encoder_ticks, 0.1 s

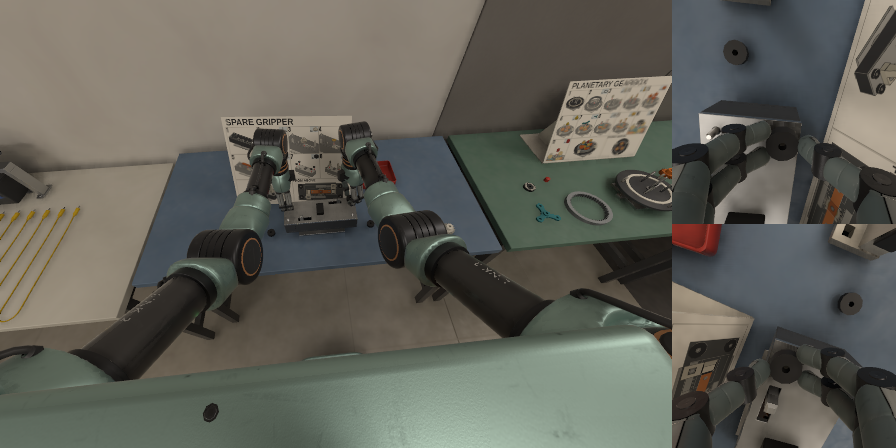R joints 49 -13 44 -9 -93 167, 638 -106 897, 0 0 -100, -92 -39 0, 21, tips 0 -20 146, 12 18 147, -12 19 146. L joints 48 -14 45 -9 -93 -167, 638 104 896, 0 0 -100, 100 5 0, 21, tips 0 20 146, 12 -19 146, -12 -19 146. Torso joints 781. Base. Camera 125 -7 1530, 54 -5 -84, -10 -100 0
2601,1895,2544,1947,991,3945,21,0,-20,146,12,18,147,-12,19,146,2594,1894,2555,1947,990,143,21,0,20,146,12,-19,146,-12,-19,146,781,0,0,2048

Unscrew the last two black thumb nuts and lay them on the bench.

2600,1896,2547,1946,988,3785,5,0,-19,146,12,16,146,-12,16,146,2593,1893,2556,1947,990,302,19,0,21,146,12,-15,146,-12,-20,146,781,0,0,2048
